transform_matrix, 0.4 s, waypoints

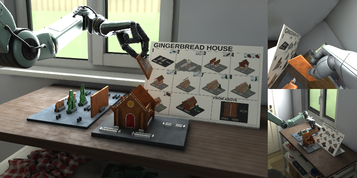R 666 -273 233, -23 -56 -79, 6 -82 57, 0, tips 20 45 148, 31 64 150, 8 66 150, -14 52 67. Base. Camera -195 -501 351, 93 27 -26, 28 -96 2
matrix: 0.972 0.063 -0.228 0.666 -0.079 -0.822 -0.563 -0.273 -0.223 0.565 -0.794 0.233; gripper: 0.000; thumb: 0.020 0.045 0.148; index: 0.031 0.064 0.150; middle: 0.008 0.066 0.150; ring: -0.014 0.052 0.067
base: 0.000 0.000 0.000

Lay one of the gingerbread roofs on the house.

matrix: 0.968 -0.080 -0.236 0.638 -0.229 -0.658 -0.717 -0.297 -0.098 0.749 -0.656 0.214; thumb: 0.023 0.066 0.140; index: 0.028 0.052 0.145; middle: 0.007 0.057 0.145; ring: -0.013 0.052 0.067
